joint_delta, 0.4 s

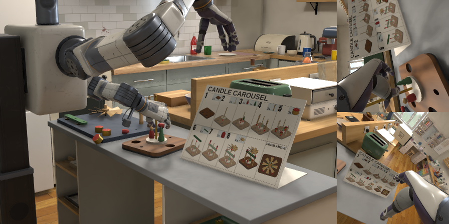R joints 23 101 13 119 99 -84 31, 409 -395 436, 0 0 -100, 100 0 0, 96, tips 15 -12 123, 21 106 124, 4 106 125, -13 107 122, -28 104 102. L joints 57 11 -91 113 1 -100 27, 473 -33 103, 53 51 -67, -66 75 4, 23, tips 15 -21 124, 15 -73 126, 6 -43 74, -10 -40 66, -22 -39 60. Torso joints 772. Base. Camera -543 -1424 563, 59 78 -23, 80 -60 0

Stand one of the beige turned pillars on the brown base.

L500499500500499498500509t500509502i501490502m499498514r500500500l500500500 B500500500
